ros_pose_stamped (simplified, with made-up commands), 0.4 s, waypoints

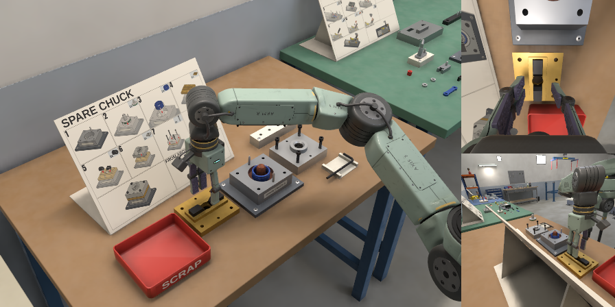R 767 217 74, 0 1 -100, -100 -1 0, 50. Base. Camera 81 730 880, 59 -51 -63, -66 -75 -1
pose: {position: {x: 0.7668, y: 0.2166, z: 0.0738}, orientation: {x: -0.709, y: 0.705, z: 0.002, w: 0.002}}
gripper: {position: 0.0497}
base: {forward: 0.0000, left: 0.0000, turn_left: 0.000}

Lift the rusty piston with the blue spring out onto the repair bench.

pose: {position: {x: 0.7603, y: 0.1609, z: 0.1096}, orientation: {x: -0.710, y: 0.704, z: 0.002, w: 0.002}}
gripper: {position: 0.0387}
base: {forward: 0.0001, left: -0.0001, turn_left: 0.000}
